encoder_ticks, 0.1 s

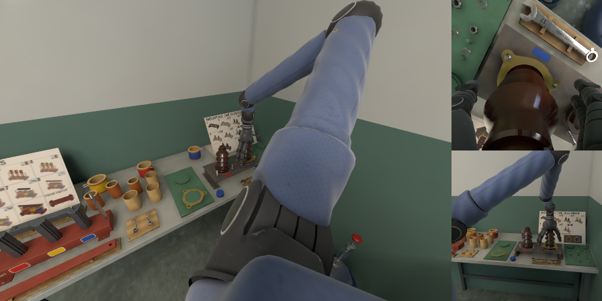R joints 23 127 -62 107 -49 23 6, 277 -894 105, -1 0 -100, 13 99 0, 152, tips 0 -92 176, 15 90 177, -15 90 178. Torso joints 613. Base. Head -68 32. Camera 85 -92 641, 32 -78 -53, -93 -38 0
2313,3494,1343,3269,1486,2309,2119,152,0,-92,176,15,90,177,-15,90,178,613,0,0,2048,1277,2411

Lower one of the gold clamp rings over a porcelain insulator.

2313,3496,1345,3269,1485,2311,2118,151,0,-85,176,15,83,177,-15,84,178,613,0,0,2048,1279,2411
